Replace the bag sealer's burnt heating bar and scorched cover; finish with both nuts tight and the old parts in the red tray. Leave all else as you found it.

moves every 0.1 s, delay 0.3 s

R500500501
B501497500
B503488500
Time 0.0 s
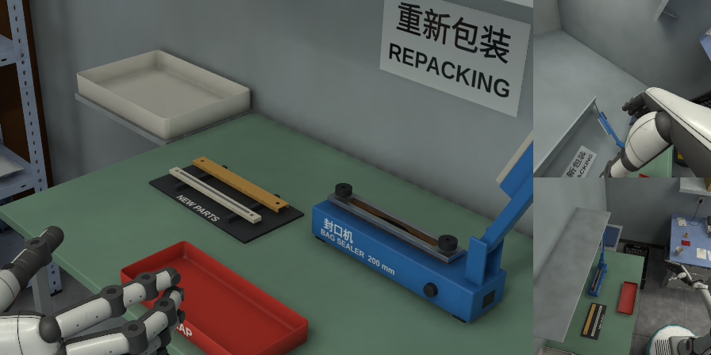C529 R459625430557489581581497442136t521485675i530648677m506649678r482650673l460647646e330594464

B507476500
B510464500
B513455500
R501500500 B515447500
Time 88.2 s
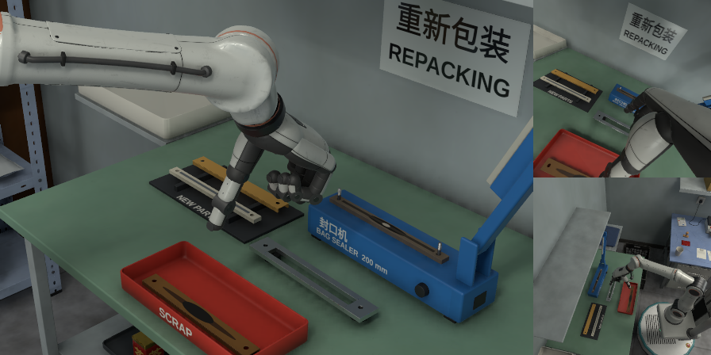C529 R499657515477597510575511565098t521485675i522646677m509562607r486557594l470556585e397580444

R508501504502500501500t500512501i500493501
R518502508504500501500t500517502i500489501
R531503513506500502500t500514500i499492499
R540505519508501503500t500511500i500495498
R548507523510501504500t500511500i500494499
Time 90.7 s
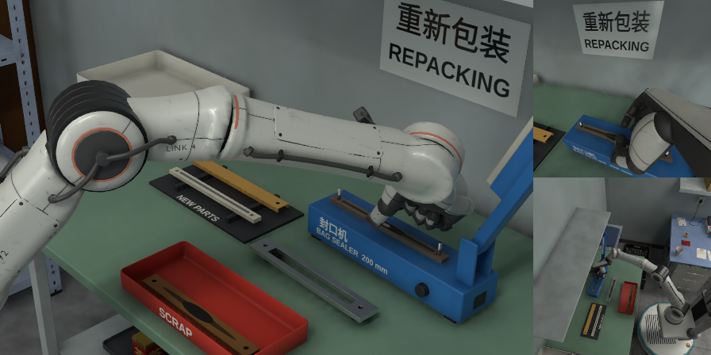C529 R550676541465583543576498565009t525545653i525587655m509562604r486557593l470556584e453604460

hold
R498498499
hold
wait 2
R498505500
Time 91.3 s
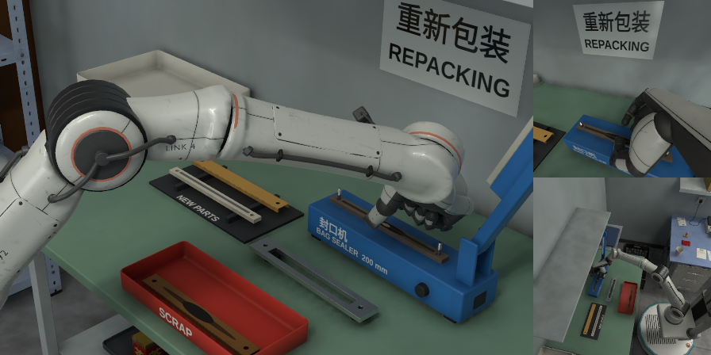C529 R550676540465584543576498565015t525541655i525592657m509562606r486557594l470555585e453604459

R498511499
R498513499
R498512499
R498510499
R499507499
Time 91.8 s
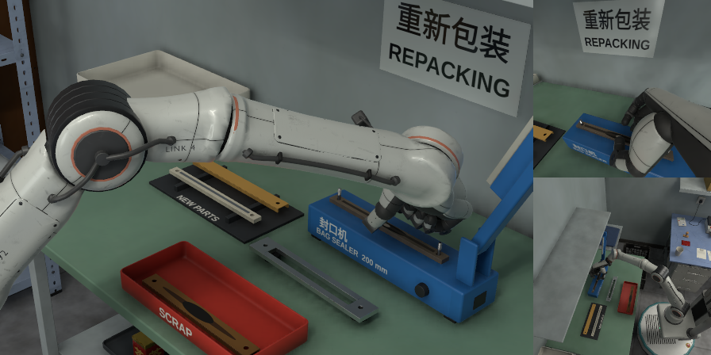C529 R550678540465584543576498565015t525541655i525592657m509562606r486557594l470555585e453604460

R499503499500500500500
R499500500
R499499500
hold
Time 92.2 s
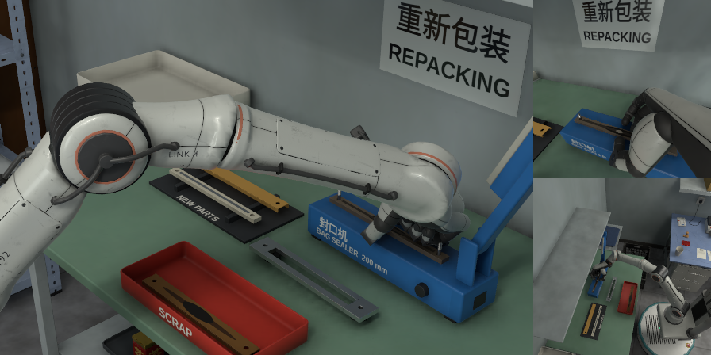C529 R549683540465583543576498565015t525541655i525592657m509562606r486557594l470555585e454605460

Rt500505500i500497500
Rt499507500i500495500
Ri500495500
Rt500503500i501495500
Ri501494500
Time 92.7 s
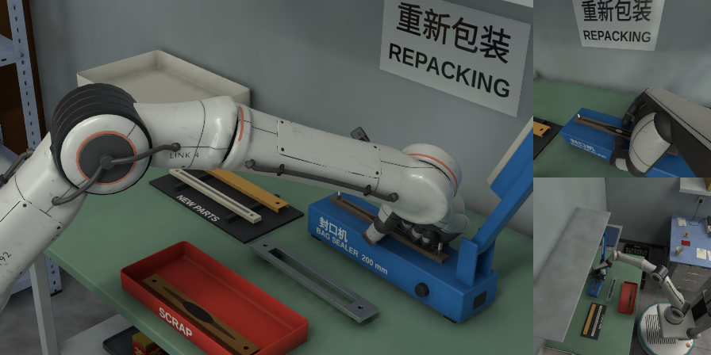C529 R549684540465583543576498565010t525545655i525590657m509562606r486557594l470555585e454605460

Rt500501500i501494500
Rt500502500i500494500
Rt500499500i500499499
Rt500502499i500497498m500500498r500500498l500500498
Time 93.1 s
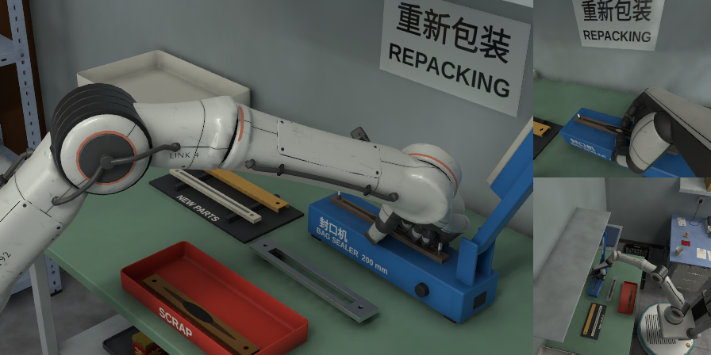C529 R550684540465583543576498565003t525548655i526584657m509561606r486557594l470555585e454605460

Rt500505497i501495496m500499495r500500496l500500496
Rt500506497i501494497r500500496l501500496
Rm500500495r500500496l501501496
Rm500500495r500500496l501501496
Rt500504499i500497499r500501496
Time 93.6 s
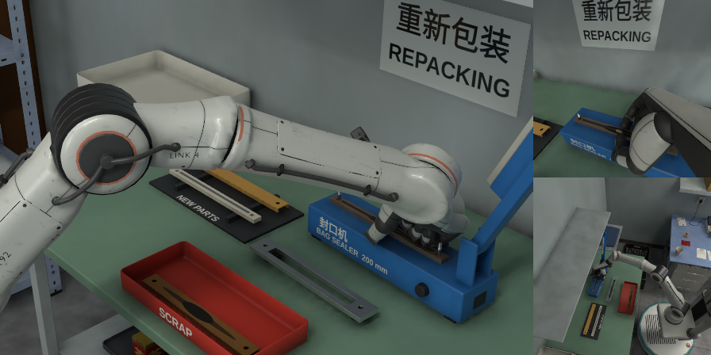C529 R549684540465583543576498565002t525548654i526582656m509561602r486557591l470555582e454605460

Rt500503499m500500496r500501496l500501497
R499498500m500501497r500501497l500501497
R499494500r500501497
R499490500m500501499r499502498
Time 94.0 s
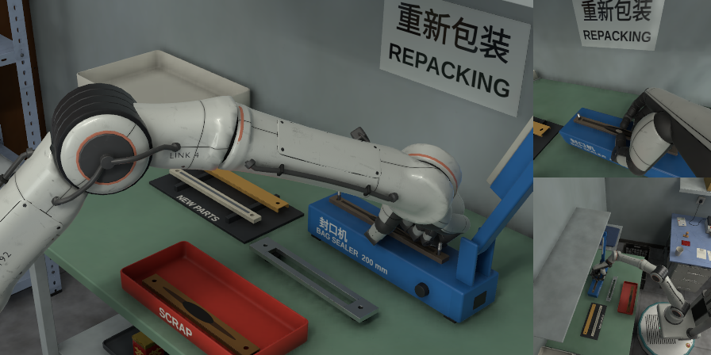C529 R549684540465583543576498565002t525548654i526582656m509561597r486557587l470557578e454605460

R499487499501500500500
R499486499501500501500
R499484500502500503500
R500483500503500503500t501504499
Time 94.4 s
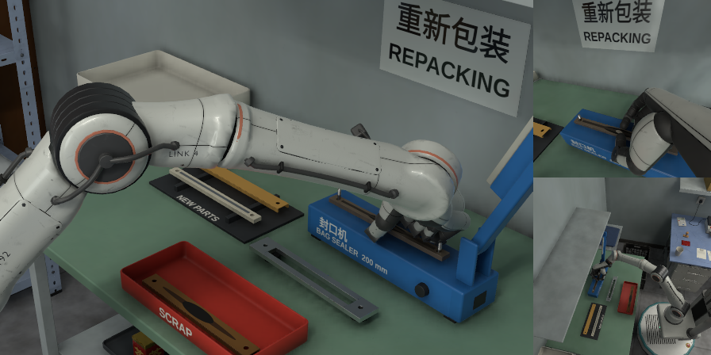C529 R549682540465583543576498565002t524548654i526582657m509562594r486559583l470558575e454605460

R499485499503500502500t501505498i501496498m500501498r500501499l500501499
R499488500503500502500i501495498m500501497r500501498l500501498
R499493500t500506498m500501497r500501497l500501498
Rt500506497i501494497m500501498r500501498
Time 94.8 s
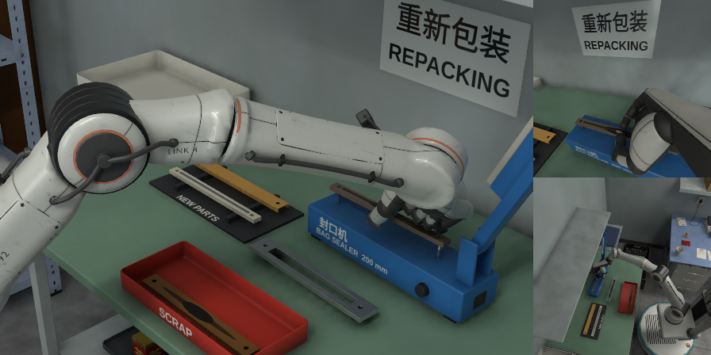C529 R549675540463581545576499565003t524548654i526582657m509562594r486559583l470558575e454604459

Rt501507497
Rt501508497i501493497m500500499r500501499
hold
Rl500500499
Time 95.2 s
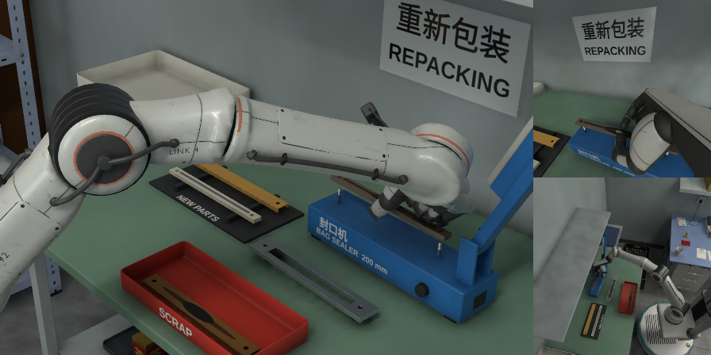C529 R549672540461579547576498565003t524548655i526582657m509564590r486560580l469559573e454605459

hold
hold
R490500496
R480502491500499499500
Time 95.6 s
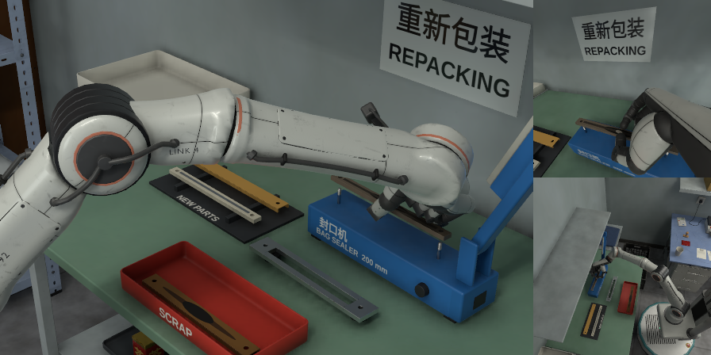C529 R549672540461579547576498565003t525549655i525582657m509564589r486561580l469559572e454605459

R470503485
R462505480501499499500
R456507478501499498500
R453508477
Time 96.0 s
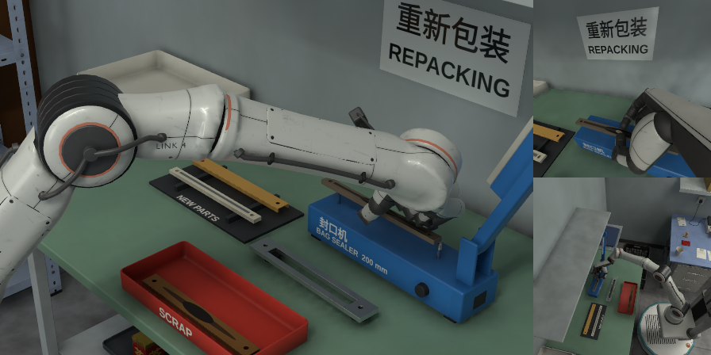C529 R544674538462579547575498566003t525549655i525582657m509564589r486561579l468559572e451601457

R452508477500498499500
R451508476501498499500
R452508476501498499500
R451508476
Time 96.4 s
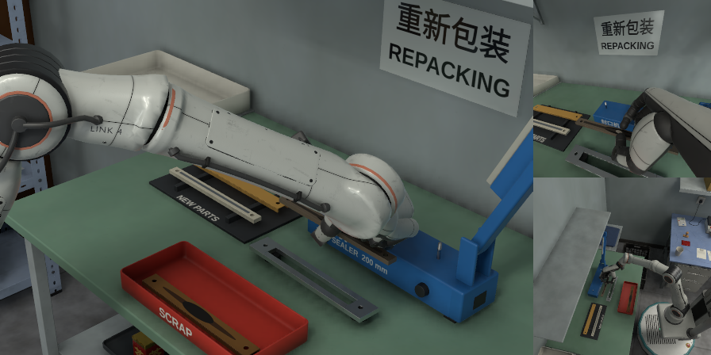C529 R525677528464580548575495566003t525549655i525582657m509564589r486561579l468559572e436591452

R453508477500497500500
R455507478500497499500
R459507479
R465506482500498500500
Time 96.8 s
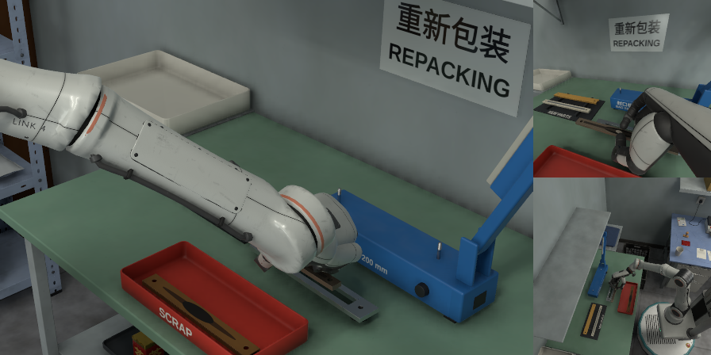C529 R505681518466580549574492566003t525549655i525582657m509564589r486561579l468559572e419584447

R471505486
R476503489500498501500
R483502492
R489502494
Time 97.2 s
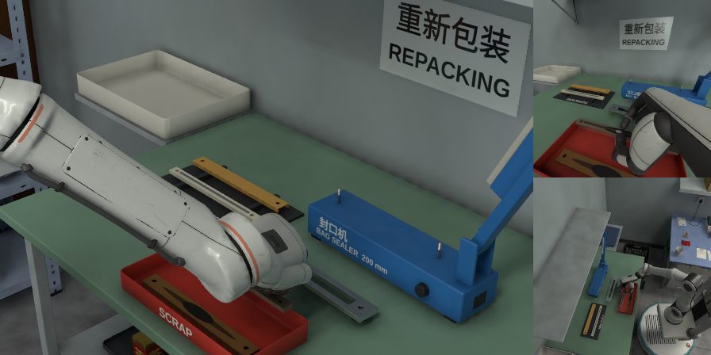C529 R488684510467581549573489567003t525549655i525582657m509564589r486561579l468559572e405581444

R495501497500499500500
R499500499500499500500
R500499500
hold
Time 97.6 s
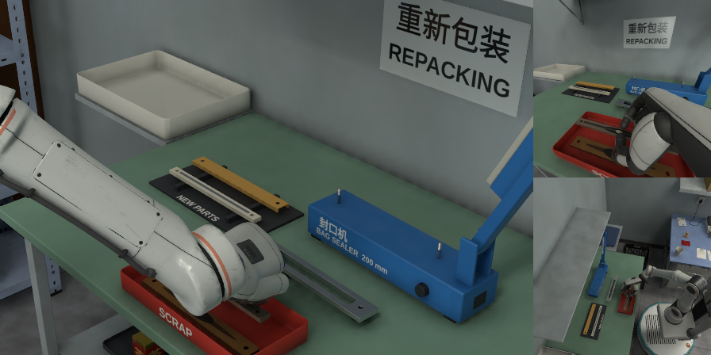C529 R481686506466580549573489568003t525549655i525582657m509564589r486561579l468559572e399580443

hold
hold
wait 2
R501500500
hold
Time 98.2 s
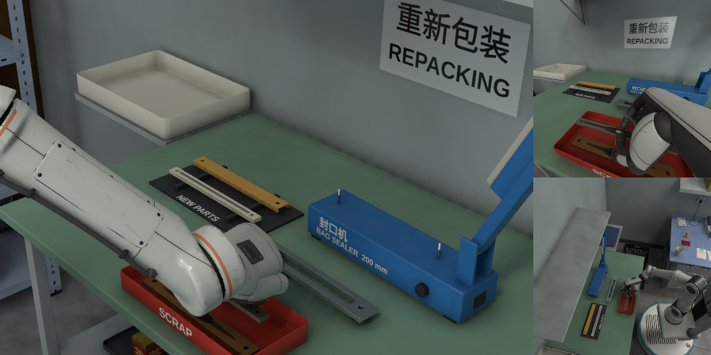C529 R481686506466580548572490569003t525549655i525582657m509564589r486561579l468559572e399580443

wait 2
R500506501
R501513502
R501516501
R500515500
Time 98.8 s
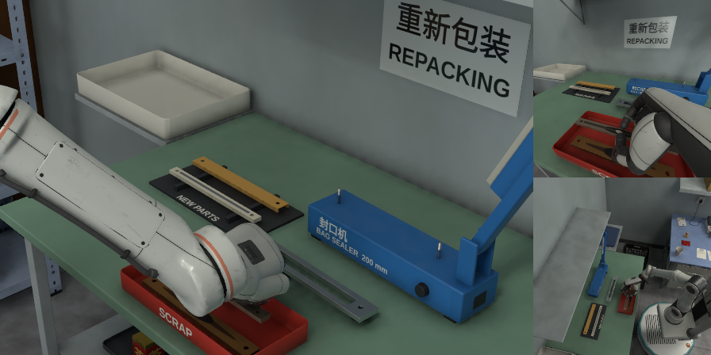C529 R481686506466580548572490569003t525549655i525582657m509564589r486561579l468559572e400580443

R499512500
R500509500
Rt500506497
R500501500t500504498i501495498
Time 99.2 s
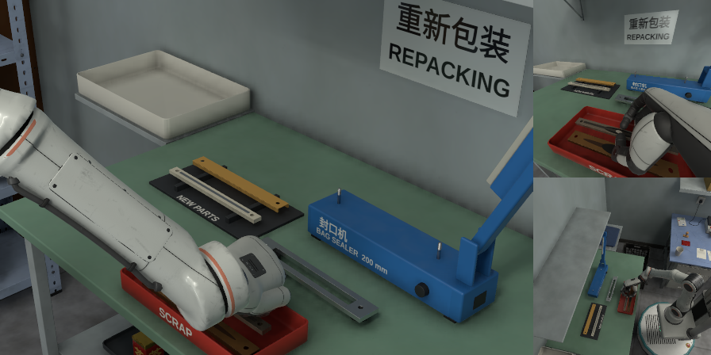C529 R482692507465580548572490569003t525549655i525582657m509564589r486561579l468559572e405581444

Ri501496498m500500501r500500501l501500502
Rm500499503r500499502
Rt500503499i500497499m500499502
Rt500501500i500499500m500500499r500500499l500500499
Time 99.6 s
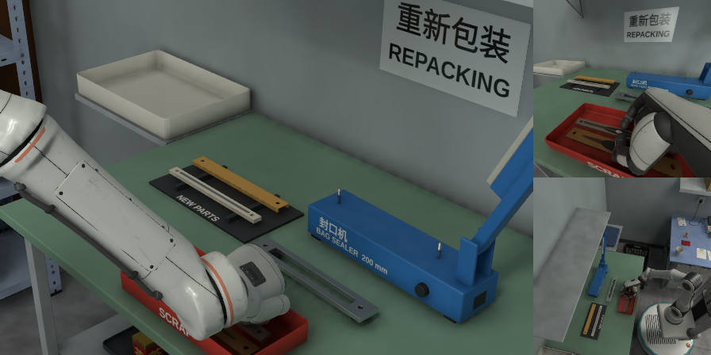C529 R482695507465580548572490569003t524548655i526582657m509564589r486561579l468559572e407581444

Rt500499500i500501500
Rt500498500
Rt500497500i499503500
Rt500497500i499506500m500499507r500500504l501498505
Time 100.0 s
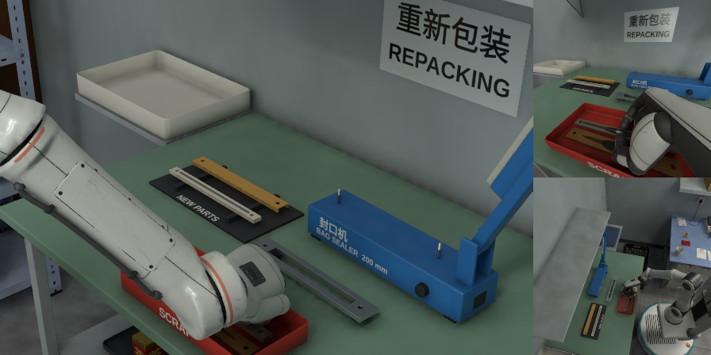C529 R482695507466580548572490569003t524548655i525582658m509563591r486560581l469559574e407581444

Ri499505499m500498510r500498505l501498504
Rt500500499i500503499m500498511r500497509l501498508
Rm500500503r500498507
Rm500500503r500499507l501499505
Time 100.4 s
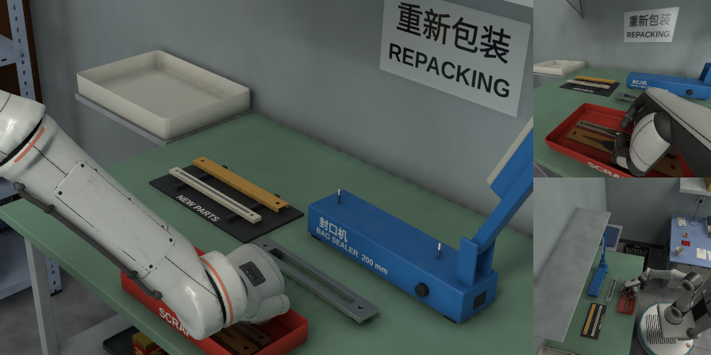C529 R482695507466580548572490568008t524545655i525586657m509562594r486560582l469557575e407581444

Rm500500503r500500503
Rr500500503l501500502
Rm499501503l500500502
hold
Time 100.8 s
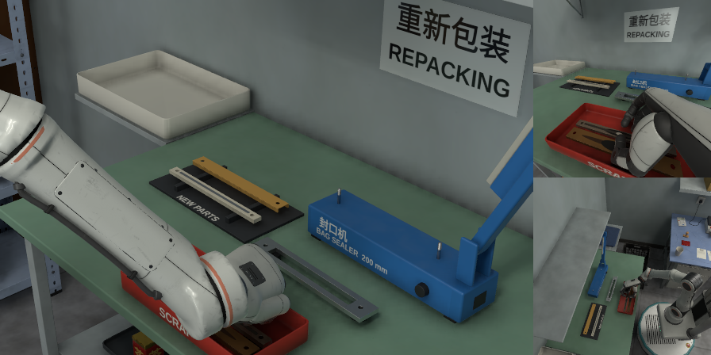C529 R482695507466580548572490568008t524546654i525588656m509561601r486557591l469556582e407581444

hold
R500489500m500500501
R500477500
R499467503499500499500
R499464508498500499500
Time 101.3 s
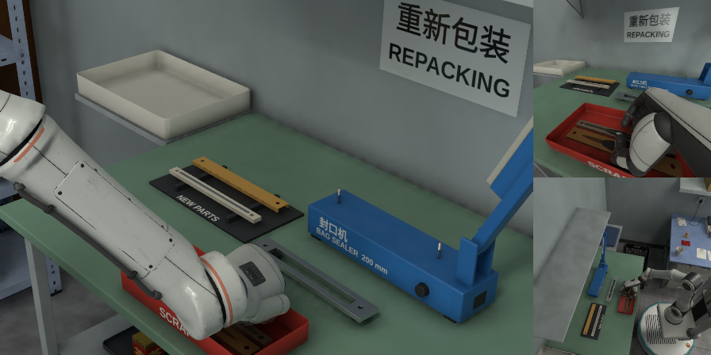C529 R482695507466580548572490568008t524546654i525588657m509562605r486558594l469556584e407581444

R498460520495500497500
R497459532492501494500
R496461536491501493500
R496464534492501494500
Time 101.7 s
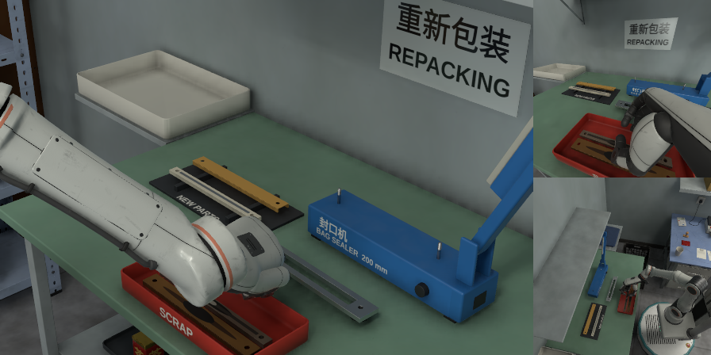C529 R482682509467581548572490568008t524546654i525588657m509561605r486558594l469556584e396580443

R497470529494501495500
R498476523495501495500
R499483517497501497500
R499488511498501498500
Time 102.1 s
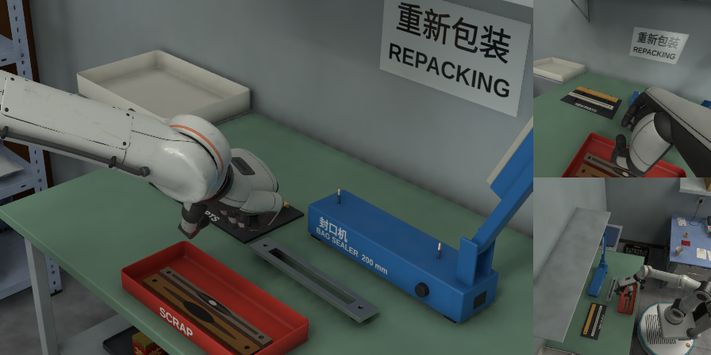C529 R480666523474589537572493569008t524546654i525588657m509561605r486558594l469556584e384581439

R500494505
hold
hold
hold
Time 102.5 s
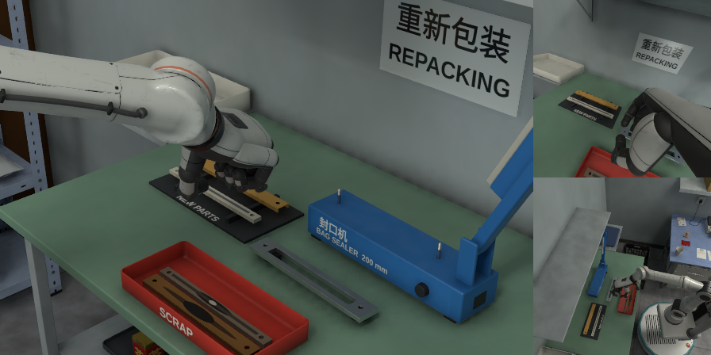C529 R480658530479593531573494568008t524546654i525588657m509561605r486558594l469556584e383581437

hold
Rt500500501
Rt500496506i499506508m500500506
Rt500480518i499524519m499507532
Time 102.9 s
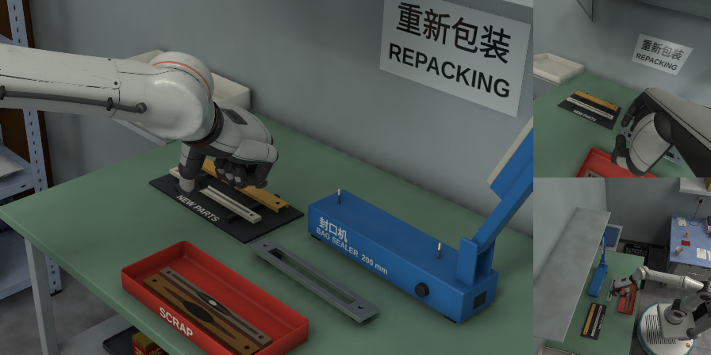C529 R480657531480593531573493568008t524546654i525588657m509561605r486558594l469556584e383581437

Rt500460522i502544521m497540562
Rt499453515i505549510m498575562
Rt498460502i507529501m499569535
Rt498478497i507514497m504548508
Rm503521500
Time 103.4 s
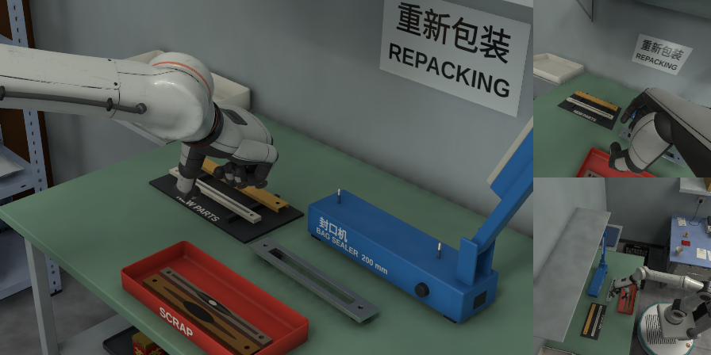C529 R480657531480593531573493568068t524515676i525626679m505583658r486558594l469556584e383581437

hold
Ri501501500
R499499501t500502501i500493501m500496500
R499501509499500499500t500508501i500487501m500490500
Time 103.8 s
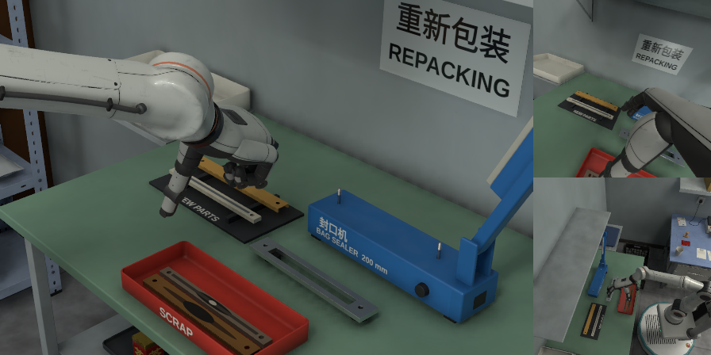C529 R480657531480593531573493568136t522485675i533648677m508646678r486558594l469556584e383581437

R498504520497500497500t500511501i500486501m500488500
R497507534494501496500t500513501i501488500m500488500
R496508545493501495500i500488500m500488500
R495510554492501493500i500489500m500488500
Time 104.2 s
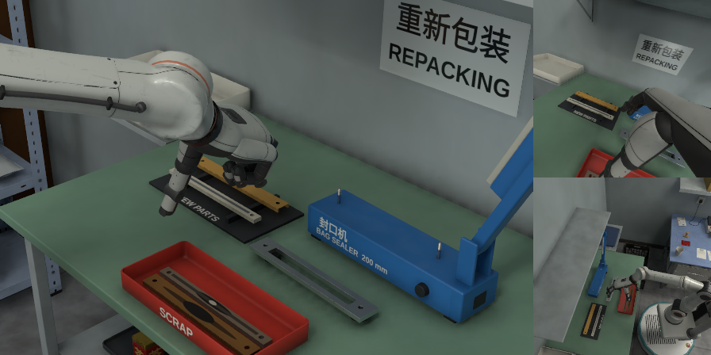C529 R480658534480593530573493568130t522488676i533638678m509642678r486558594l469556584e385581437

R494511560491501492500t499503498i500488500m500488500
R493511563491501492500t500509499i500488500m500488500
R494511560492501492500t500511500i500488500m500488500
R495511554493501493500t500512500i500488500m500488500
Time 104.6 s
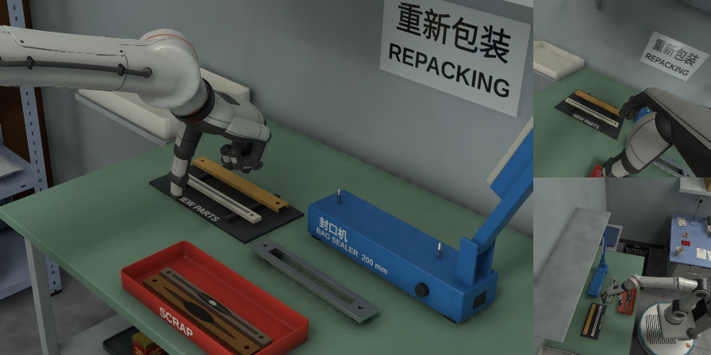C529 R479662550487597521573496568105t522500677i533624678m509628678r486558594l469556584e393580441

R496511547494501493500t500512500i500488500m500488500
R497515534496501495500t500511500i500488500m500488500
R497521523498501497500t500511500i500488500m500488500
R499525511t500511500i500494500m500489500
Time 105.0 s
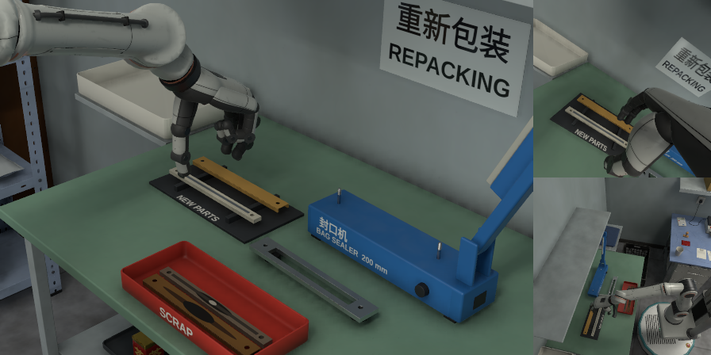C529 R476667575496600507574498567078t522511677i534609678m509612678r486558594l469556584e405582459

R500524503501500499500t500511500i500496500m500495500
R500519499t500511500m500496500
R500512498t500506500m500499500
R500506498t501511498i499494498m500493498r500500499l501500499
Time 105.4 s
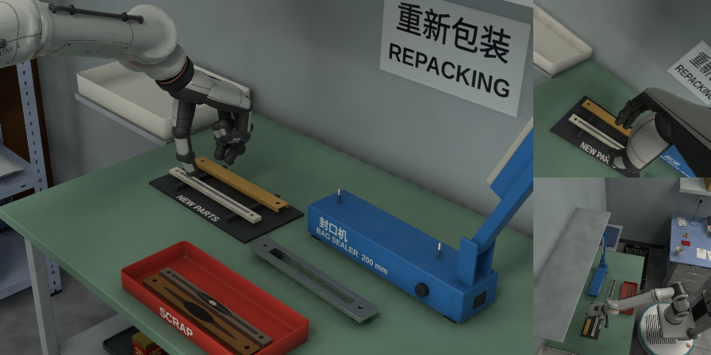C529 R475676587501600501575498566049t522526677i534594678m509597678r486558594l469556584e409585470

Rt500502500i500500499m500499500r500499500l501500500
R500499499t500504500i500499500m500498500
Rt501518495i499493498m500493497r499500497l500500498
Rt499501500i500502500m500502500r499500500l500500501
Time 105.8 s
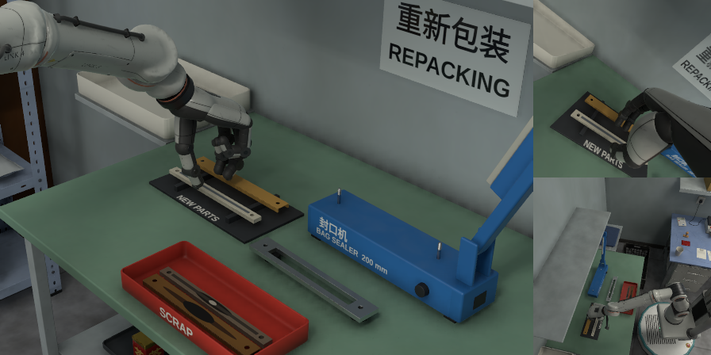C529 R475682587502600502575498566034t522537676i533592678m509593678r486558593l470556584e409586472

Ri501504501m500504501r500500501l500500501
Ri501506502
hold
hold
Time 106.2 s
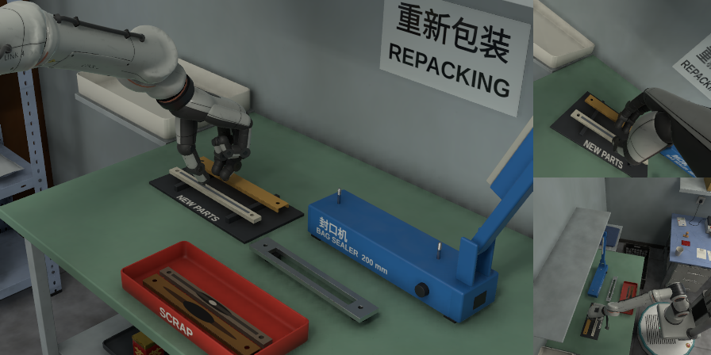C529 R475682587502600502575497566016t522550674i533587676m509587676r486557592l470556583e409586472

hold
hold
R501498498
hold
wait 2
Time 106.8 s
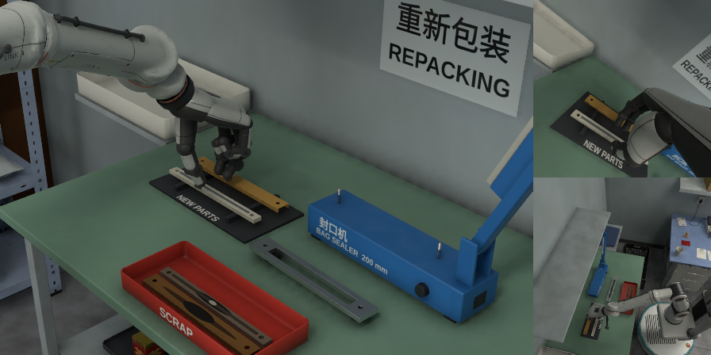C529 R476682587502600502575498566032t521540676i534593678m509593678r486557594l470555585e409586472

R500506498
R500513498
R500515498
R500512499500501499500
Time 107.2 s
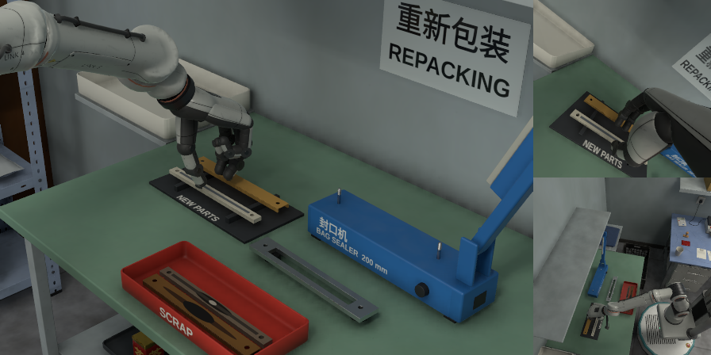C529 R476682587502600502575497566032t521540676i534593678m509593678r486557594l470555585e409586471

R500511499
R499509499500500500500
hold
hold
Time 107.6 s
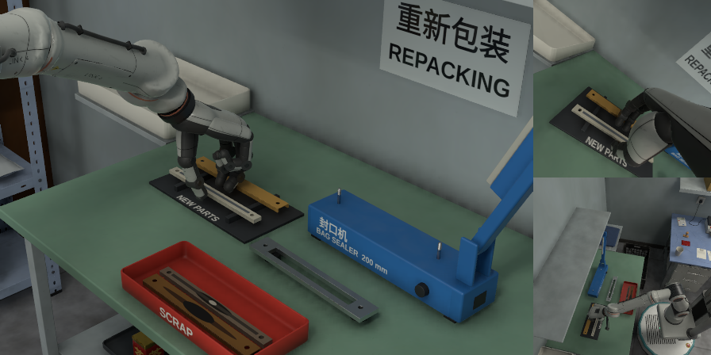C529 R476689586502600501575497566032t521540676i534593678m509593678r486557594l470555585e410587473

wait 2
R500499499t500505500i500495500m500495500
hold
Ri500495500m500495500
Rt500503500i500495500m500495500
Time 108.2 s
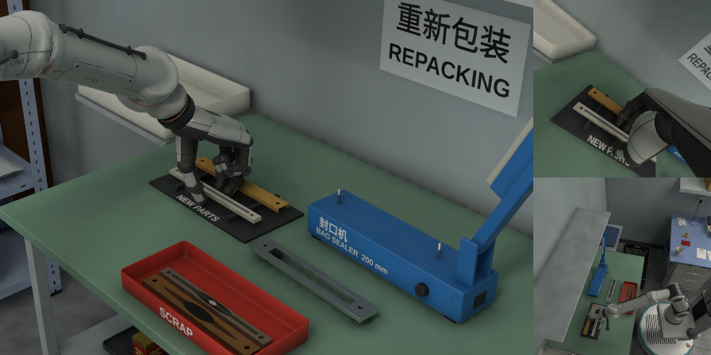C529 R476690586502600501575498566032t521540676i534593678m509593678r486557594l470555585e410587474

Rt500503500i500495500m500495500
R500499499t500503500i500494500m500495500
Rt500504500i500494500m500495500
Rt501500500i500499500m500499500
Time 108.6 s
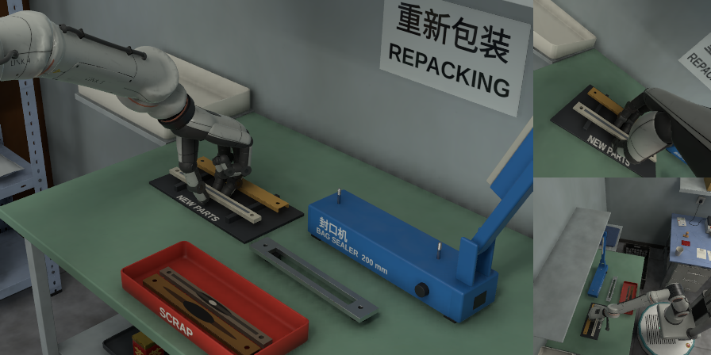C529 R476691586502600501575498566019t521545676i534586678m509586678r486557594l470555585e410587474

Rt501505499i499498499m500499499r500500499l500500499
Rt501510497i499497498m500497498r500500496l501500496
Rt501512497i499495498m500496498l501501496
Rr500500496l501501496
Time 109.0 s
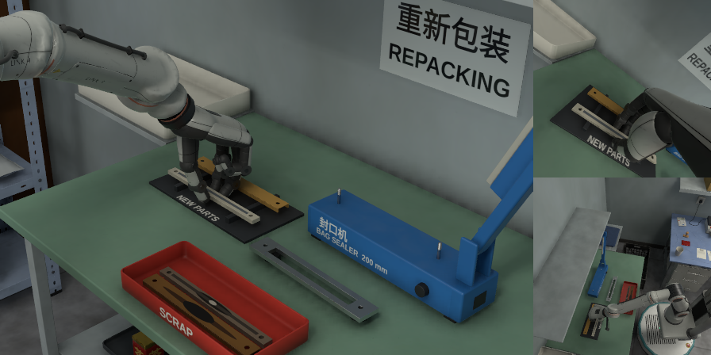C529 R476690586502600502575498566016t521546677i534582679m509583678r486557594l470555585e410587474

Rt501511497i499494498m500494498r500500496l501501496
Rr500500496
Rr500501496l500501497
Rm499495498r500501496l500501497
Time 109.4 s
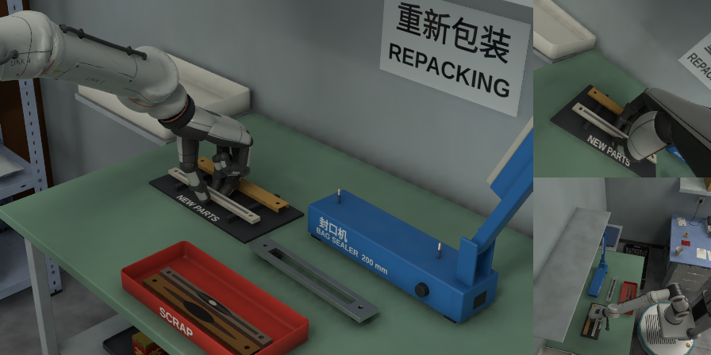C529 R476691586502600501575498566014t521548676i534583678m509583678r486557589l470556580e410587474

hold
R500493499r499501496l500501497
R501484498
R507475495
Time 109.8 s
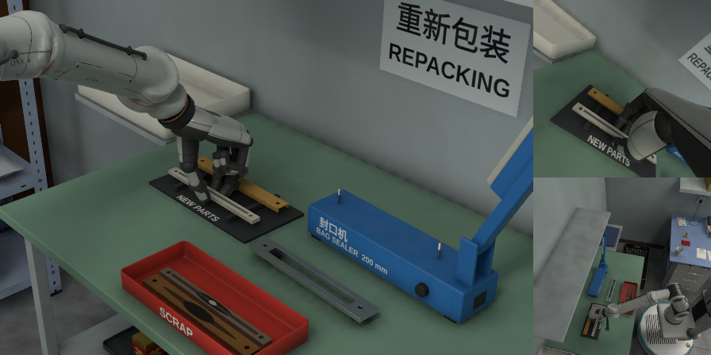C529 R476691586502600501575498566013t521548676i534582678m509583678r486558584l470558575e410587474

R517472489r500502499l500501499
R529474481
R540480475
R545484472r499502499
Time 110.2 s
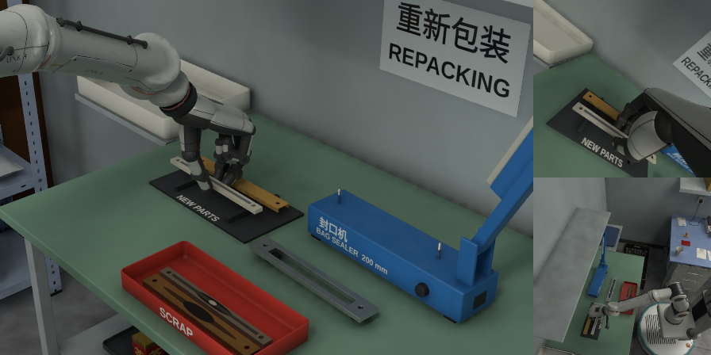C529 R479682584502600502575497566013t521548676i534582678m509583678r486559581l469559573e410586471

R546485471500501500500
R547485470
R547485470
R547484471500501500500
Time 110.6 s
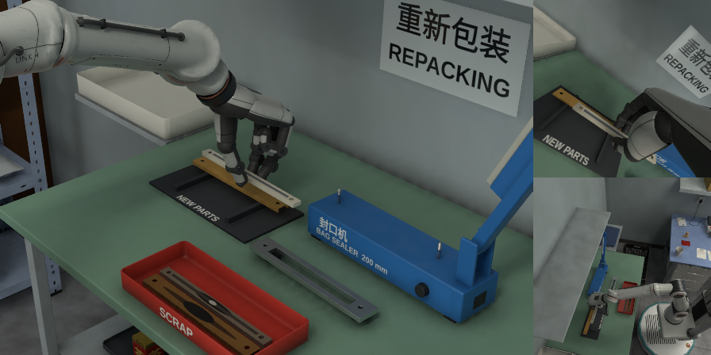C529 R498674573502600502575498566013t521548676i534582678m509583678r485561580l469560572e414585467

R546484471
R547485470
R547485471
R545485472500501499500
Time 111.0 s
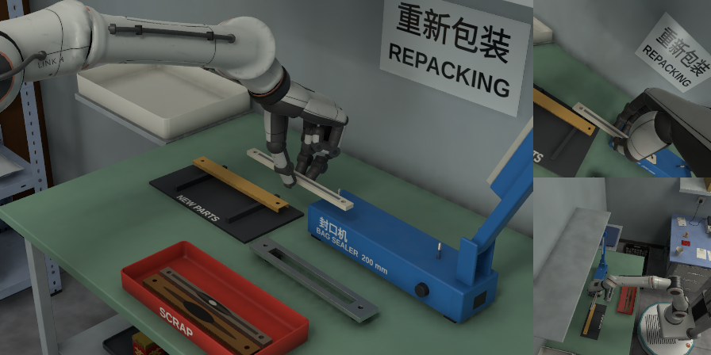C529 R516669562501600502576498565013t521548676i534582678m509583678r485561580l469560572e418586466

R544485472
R538491476
R531501480
R520513487
